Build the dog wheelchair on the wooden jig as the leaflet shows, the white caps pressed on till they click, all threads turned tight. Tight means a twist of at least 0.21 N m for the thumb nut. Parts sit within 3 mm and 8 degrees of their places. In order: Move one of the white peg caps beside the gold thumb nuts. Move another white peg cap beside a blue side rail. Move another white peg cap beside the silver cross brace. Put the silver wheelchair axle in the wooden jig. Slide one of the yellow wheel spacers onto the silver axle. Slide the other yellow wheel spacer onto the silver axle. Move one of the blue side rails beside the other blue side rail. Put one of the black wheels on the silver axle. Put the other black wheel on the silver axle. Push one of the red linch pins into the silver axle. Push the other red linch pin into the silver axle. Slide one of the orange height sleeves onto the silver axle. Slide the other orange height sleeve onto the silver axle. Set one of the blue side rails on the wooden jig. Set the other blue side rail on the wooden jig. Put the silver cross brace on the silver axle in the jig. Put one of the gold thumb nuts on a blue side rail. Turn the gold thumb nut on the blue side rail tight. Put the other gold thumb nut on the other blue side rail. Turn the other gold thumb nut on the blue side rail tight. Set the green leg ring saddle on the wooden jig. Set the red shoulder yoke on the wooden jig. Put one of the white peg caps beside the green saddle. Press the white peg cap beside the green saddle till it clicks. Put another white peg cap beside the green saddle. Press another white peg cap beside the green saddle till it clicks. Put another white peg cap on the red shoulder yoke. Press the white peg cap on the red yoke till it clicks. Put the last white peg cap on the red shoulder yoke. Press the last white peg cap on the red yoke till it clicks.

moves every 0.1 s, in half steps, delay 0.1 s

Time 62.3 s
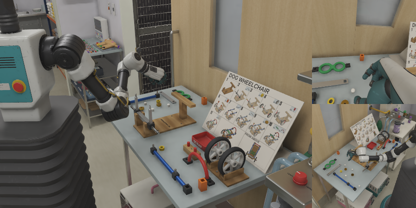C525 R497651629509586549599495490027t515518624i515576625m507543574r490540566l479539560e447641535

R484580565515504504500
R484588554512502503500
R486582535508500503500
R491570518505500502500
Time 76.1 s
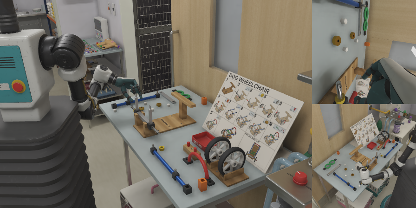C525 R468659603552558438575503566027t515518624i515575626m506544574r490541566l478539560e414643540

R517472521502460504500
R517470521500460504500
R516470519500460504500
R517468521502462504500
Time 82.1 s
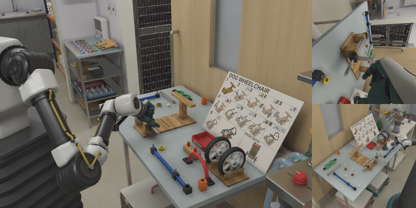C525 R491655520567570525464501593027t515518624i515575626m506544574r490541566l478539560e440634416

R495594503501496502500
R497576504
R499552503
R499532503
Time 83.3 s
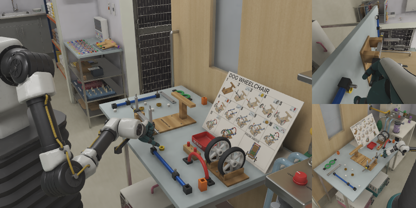C525 R490676520565571527461500592027t515518624i515575626m506544574r490541566l478539560e427641419

hold
hold
hold
hold
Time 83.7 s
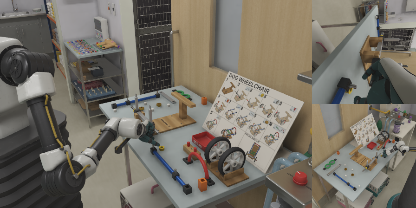C525 R491676521565571527461500592027t515518624i515575626m506544574r490541566l478539560e427641420

hold
hold
hold
R512514506
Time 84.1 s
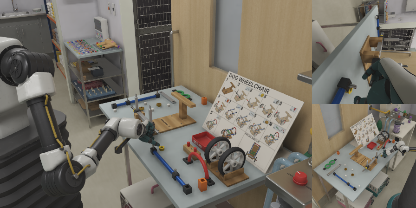C525 R491676521565571527461500592027t515518624i515575626m506544574r490541566l478539560e427641420

R522530509
R526538512
R523536511
R519530511499498498500
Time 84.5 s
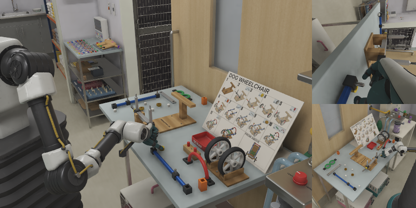C525 R495682522565571527461500592027t515518624i515575626m506544574r490541566l478539560e427643423

R512522507
R506510504
hold
hold
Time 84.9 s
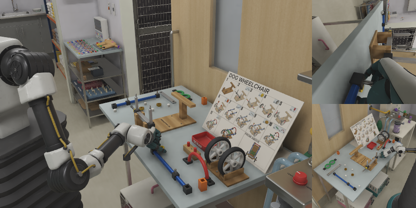C525 R497686523565570528461500592027t515518624i515575626m506544574r490541566l478539560e428644426

Rt500506500i499495500
hold
Rt500506500i500495500
Rt500505500i500494500
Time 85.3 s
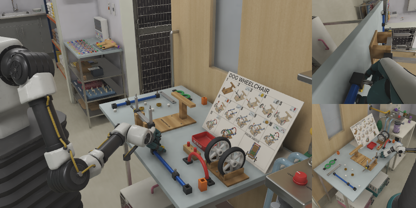C525 R497686523565570528461500592020t515523624i515572626m506544574r490541566l478539560e428644426

Rt500504500i500494500
Rt500504500i500494500
Rt500504500i500494500
Rt500504500i500494500
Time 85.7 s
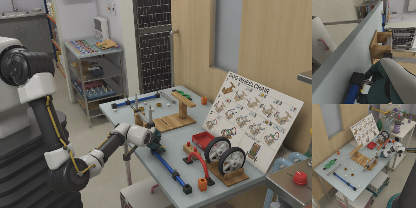C525 R497686523565570528461500592013t515527624i515566626m506544574r490541566l478539560e428644426

Rt500500499i500497500
Rt500504499i501494498m500500499l500500499
R499498503t501509498i502491497m500500497r500500497l501500497
Rt501511498i502490497
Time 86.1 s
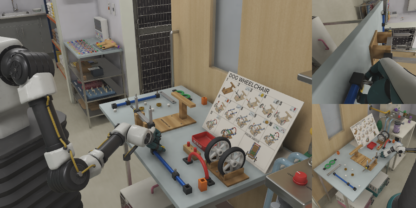C525 R497686523565570528461500592011t515527624i515563626m506544574r490541566l478539559e428644426

R499496503t501512497m500500497r500500497
R498492501m500500497r500500497l501500498
R498484501i501490497m500500497l501500498
R498476501m500500497r500500497l500500498
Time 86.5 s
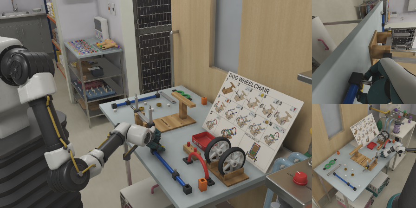C525 R497685523565570528461500592009t515529624i516563626m506544570r490540562l479539556e428644426

R499470503m500500497r500500497l500500498
R499478503
Rm500500497r500501497l500501498
hold
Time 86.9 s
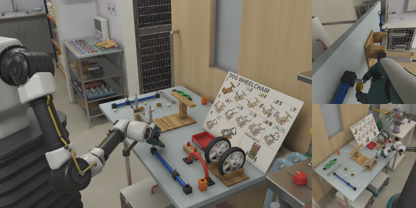C525 R497681523565570528461500592009t515529624i516563626m506544567r490540559l479539554e430643425

Rm500500497l500501498
hold
R499494498502504504500m500501498r500501499l500501499
R501490493503508512500
R504484485505512520500
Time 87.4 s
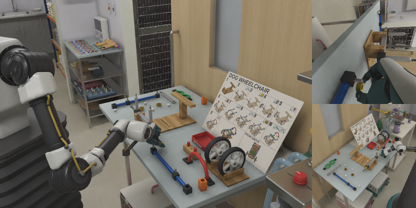C525 R497681523564571527462499593010t515529624i516563626m506545563r490542557l478541551e430643425

R507480481508518525500r499501499
R508480483510522531500
R505482487511524532500
R505484491510524531500
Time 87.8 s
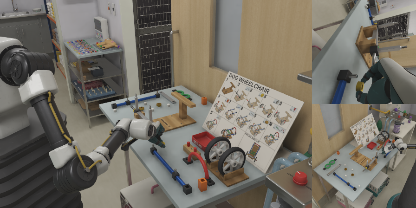C525 R498677519551582524478486597010t515529624i516563626m506545563r490543556l478541551e438636418

R504486494510524531500
R505490497510522531500
R505492497511522532500
R507492501511524532500
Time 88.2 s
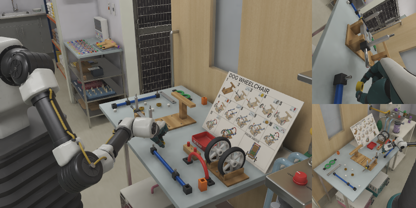C525 R499676517536590523498476597010t515529624i516563626m506545563r490543556l478541551e443632415

R504494503510524531500
R503494505512524530500
R503496507512524530500
R504496509513524532500
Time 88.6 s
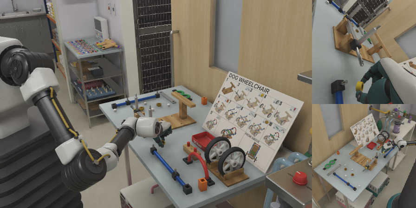C525 R499675518522594525517471594010t515529624i516563626m506545563r490543556l478541551e444631415

R502496510510524531500
R502496508510524531500
R502498508512524530500
R502498510513524532500
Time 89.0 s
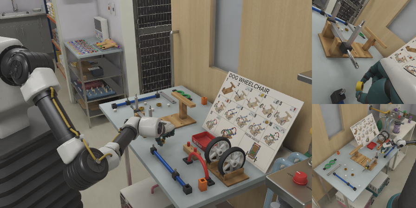C525 R500675519505595530539470587010t515529624i516563626m506545563r490543556l478541551e445631416

R501498511512524530500
R501496511512524530500
R500496509512524530500
R500496509512524530500
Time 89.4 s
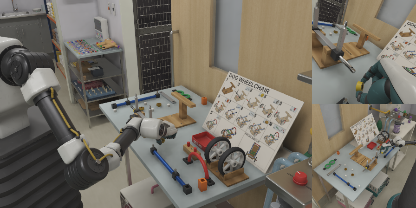C525 R500675522491592539559474576010t515529624i516563626m506545563r490543556l478541551e445632417

R498496510513524532500
R498494510513524532500
R497492508512524530500
R498492505512524530500
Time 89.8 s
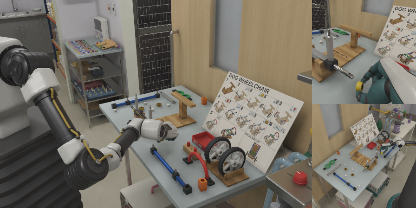C525 R499674523479584549576483563010t515529624i516563626m506545563r490543556l478541551e445632418

R496492506512524530500
R498492505513522527500
R497492504511518523500
R496494502509514518500
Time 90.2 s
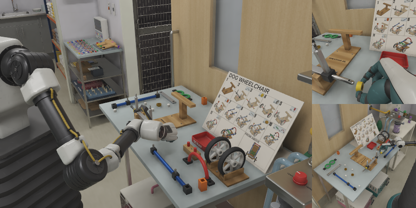C525 R499673525472575560587494548010t515529624i516563626m506545563r490543556l478541551e444633418

R496494502505510511500
R497494504503504505500
hold
hold
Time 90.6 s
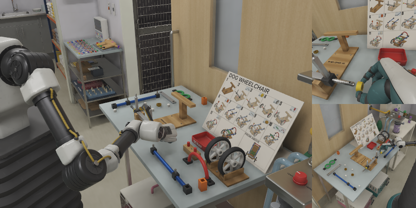C525 R498672525470570564590499543010t515529624i516563626m506545563r490543556l478541551e444633417

hold
R498498501498502501500
R499500503
R494500512
R491498518
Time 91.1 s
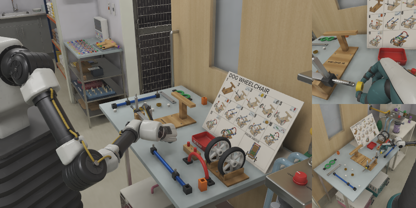C525 R498672525470571564590500543010t515529624i516563626m506545563r490543556l478541551e443633418

R490498520
R491498518
R494498512
hold
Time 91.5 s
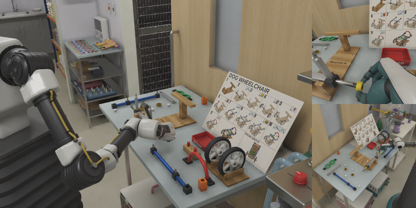C525 R497672528470571564590500543010t515529624i516563626m506545563r490543556l478541551e441636421

hold
R498498501
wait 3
R498498501
hold
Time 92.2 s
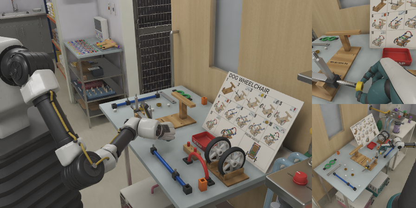C525 R497672529470571564590500543010t515529624i516563626m506545563r490543556l478541551e441637422

hold
hold
hold
hold
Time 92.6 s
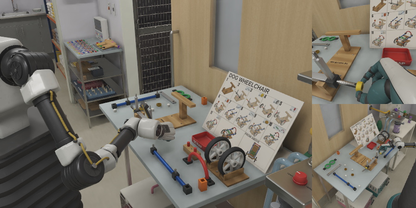C525 R496672529470571564590500543010t515529624i516563626m506545563r490543556l478541551e441637422

hold
hold
R490498516
R482498533497500499500
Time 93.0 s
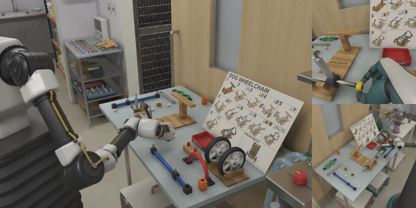C525 R496672529470571564590500543010t515529624i516563626m506545563r490543556l478541551e440637423

R477496544488500494500
R478494546478500491500t501508498i502489496
R478494546474500488500
R479494543474500488500
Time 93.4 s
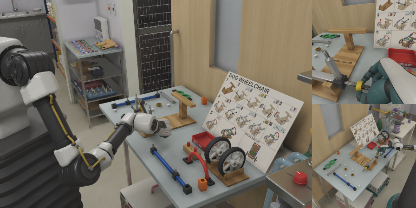C525 R493672536472576559590500543009t515530624i516563626m506545563r490543556l478541551e435644433

R481494535483500492500
R487496524
R494496510
hold
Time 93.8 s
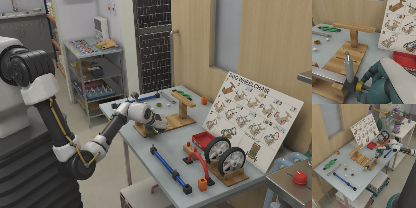C525 R490672542477584549591501542009t516530624i516562625m506545563r490543556l478541551e428649448

R498496501
hold
hold
hold
R497498499t501507499i501492498
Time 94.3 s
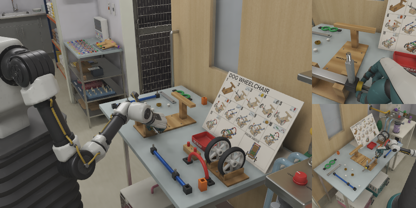C525 R490672543476584549591501542009t515529624i516562625m506545563r490543556l478541551e428649448

Rt500502500i500497500
Rt500499500i500501500
Rt500497500i500503500
Rt500495500i500505500
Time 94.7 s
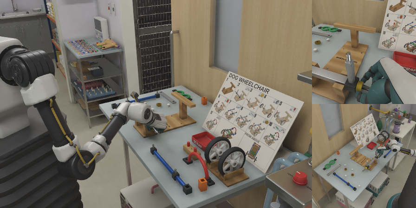C525 R490672542476584549591501542012t515528624i516564625m506545563r490543556l478541551e428649448

Rt500494500i500507500m500498503r500500503l500500503
Rt500496500m500500506r500499504l500499503
Ri499503500m500500506r500498507l501498506
Rm500500506r500499504
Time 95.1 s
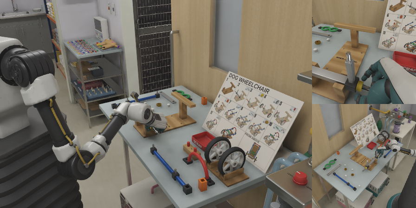C525 R490672542476584549591501542020t515523624i516571626m506544567r490542559l478541554e428649448

Rm500499505r500500504l500500503
R498494501m500500502r500500502l500500502
R502478495m500500502r500500502
R504462489m500500502r500500502
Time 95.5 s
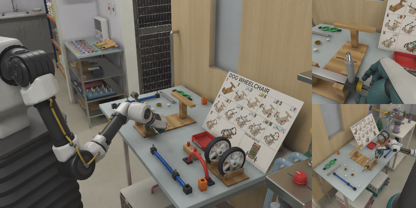C525 R490672542476584549591501542020t515523624i515571626m506544572r490541564l478540558e428649448

R506454484m500500502r500500502l501500501
R506454484m500500502
R502468490m500500501r500499501
hold
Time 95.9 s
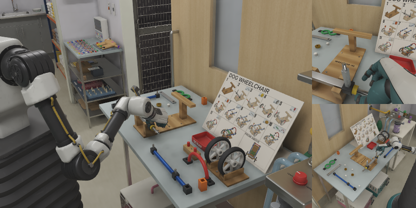C525 R491663539477584549591500542020t515523624i515571626m506544574r490541566l479539559e433647443

hold
hold
Rt500499500i500502500m500500501
Rt500492502i501510502m499501512
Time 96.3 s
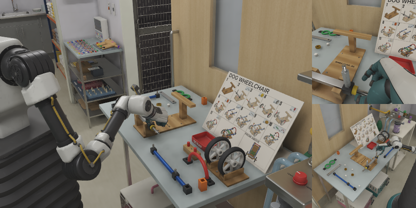C525 R491663539476584549591501542020t515522624i515571626m506543574r490540566l479539559e434647443

Rt500480501i502521501m498513533
Rt500471500i504526500m498542547
Rt500473497i506523497m500554538
Ri507515497m502549518
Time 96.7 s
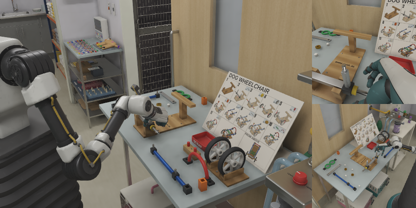C525 R491663539476584549591501542078t515495625i519599626m504578622r490540566l479539559e434647443

Rm502528503
Rm501513499
hold
hold
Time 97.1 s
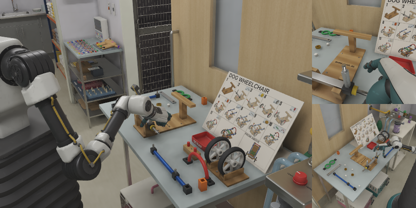C525 R491663539476584549591501542096t515488623i524606624m506606625r490540566l479539559e434647443

hold
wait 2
R504500480491500495500t500514501i500488501m500491500
R509504458483500492500t500517501i500485501m500487500
R513508434474500488500t500516501i500486500m500487500
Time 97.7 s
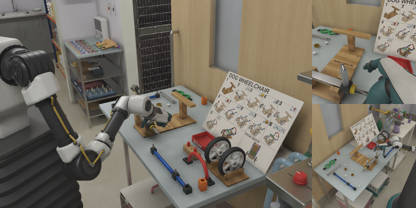C525 R492663535479587545591500542084t515499624i524595626m506599625r490540566l479539559e435646440

R515512420468500484500t500513500i500489500m500487500
R518514412463498482500t500514500i500487500m500487500
R520514411463498482500t500513500i500487500m500488500
R519514409463500482500t500511500i500488500m500488500
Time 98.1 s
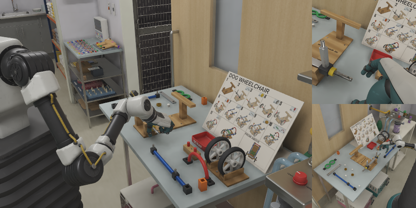C525 R496667519488596526590500543056t515513624i524582625m506585625r490540566l479539559e438642431

R518514412463500482500t500502500i500495500m500489500
R518514412463500482500t500502500i500495500m500495500
R519516414463498482500t500502500m500496500
R515514424468498484500
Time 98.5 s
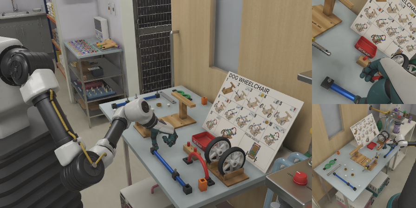C525 R501670500500600501590500543040t515519624i524573625m506574625r490540566l479539559e442635419

R511510439473500489500m500498500r500500499
R507506459481500493500t500499500m500501500r501500500
R504504476488500494500t500504500i500498500m500498500r500500499
R502502490494500496500t500499500i500501500m500501500r500500501
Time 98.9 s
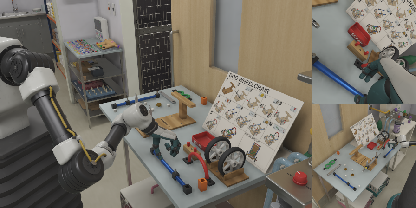C525 R503672488507599484590500544037t515521624i524572625m506573625r490540566l479539559e443629412

Rt500505500i500498500m500498500r500500499
Rt500499500i500501500m500500501r500500501
Rm500499500
hold
hold
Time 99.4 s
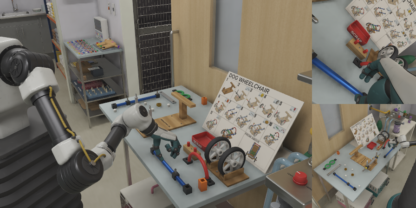C525 R504673487508598483590500544035t515522624i524572625m506572625r490540566l479539559e443629411

R502518499
R505538496
R505548496
R505544496
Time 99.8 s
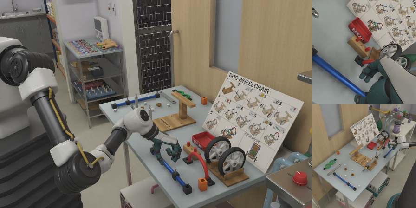C525 R504679486508598483590500544035t515521624i524572625m506571625r490540567l479539559e439632413

R503534496
R501524497
R500512500
hold
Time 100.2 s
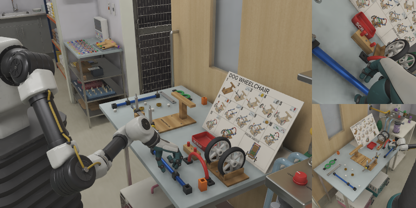C525 R505685485508598483590500544035t515521624i524572625m506571625r490540567l479539559e437634414

hold
R499498503t500505500i500495500m500496500
hold
Rt500505500m500496500
Rt500504500i500495500m500496500
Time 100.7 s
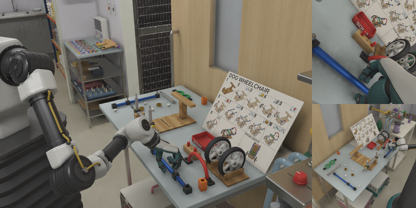C525 R505685485508598483590500544029t515525624i524568625m506569625r490540567l479539559e436635414

Rt500504500i500495500m500496500
Rt500504500i500495500m500496500
Rt500504500i500495500m500496500
Rt500504500i500495500m500496500
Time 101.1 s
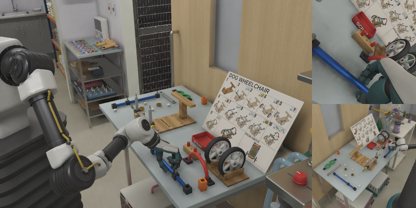C525 R505685485508598483590500544018t515530624i524562625m506563625r490540567l479539559e436635414

Rt500504500i500495500m500496500
Rt499500500i500499500m500495500
Rm500495500
Rt500507498i499496499m500498499r500500499
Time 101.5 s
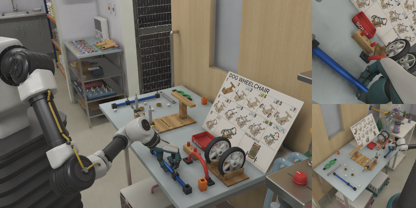C525 R505685485508598483590500544013t515531625i524559626m506560625r490540567l479539559e436635414

Rt502515496i499493498m500497498r500500497l500500498
Rt502521493i498491497m500495496
R499496503t502519494m500494497r500500497l501500497
R499488503i498490497m500492497r500500497
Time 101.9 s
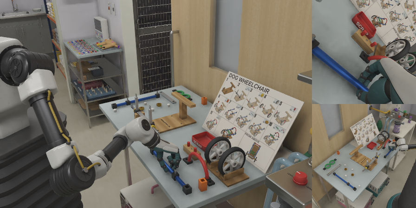C525 R505685485508598483590500544011t515533624i524558626m506559625r490540564l479540558e436635414

R499478503r500500497l501501498
R499464503r500500497l500500498
R499456503
R499466503i498490496m499492496r500500497l500500498
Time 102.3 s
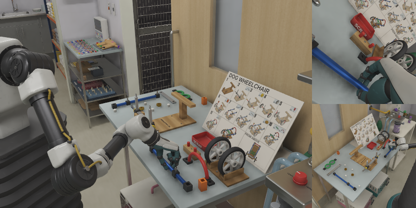C525 R505682485508598483590500544011t515533624i524558626m507559625r490540561l479540555e438632413

R498484501
hold
Rr500501498l500501498
hold
